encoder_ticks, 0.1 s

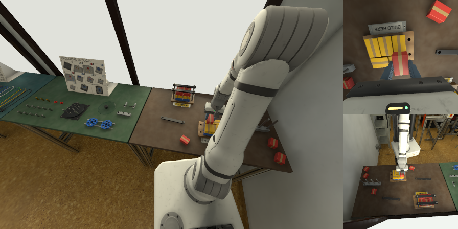R joints 23 19 131 0 29 -8, 414 -150 127, 1 0 -100, 27 96 0, 39. Torso joints 568. Base. Camera -2 143 741, 61 -5 -79, -9 -100 0
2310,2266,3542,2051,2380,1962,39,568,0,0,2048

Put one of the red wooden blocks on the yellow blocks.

2309,2272,3541,2049,2377,1965,29,568,0,0,2048
